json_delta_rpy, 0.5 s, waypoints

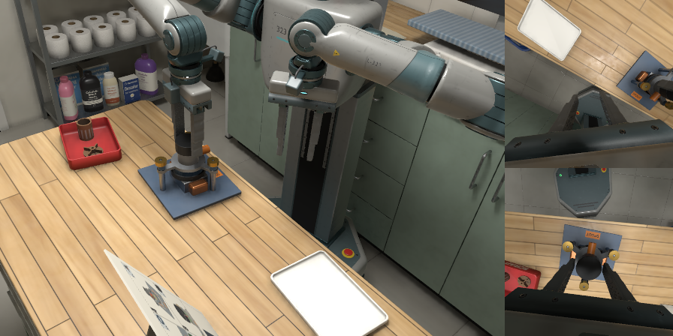R 544 -7 122, 0 0 -100, 26 97 0, 68. L 466 232 178, 0 -1 -100, 45 -89 1, 52. Camera 1188 658 777, -63 -47 -62, -63 78 5

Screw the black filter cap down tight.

{"right": {"position": {"x": 0.7, "y": -0.1, "z": 0.0}, "rotation": {"roll": 0.0, "pitch": 0.2, "yaw": 76.0}}, "left": {"position": {"x": -0.1, "y": 0.0, "z": -0.3}, "rotation": {"roll": 0.1, "pitch": 0.0, "yaw": 0.0}}}
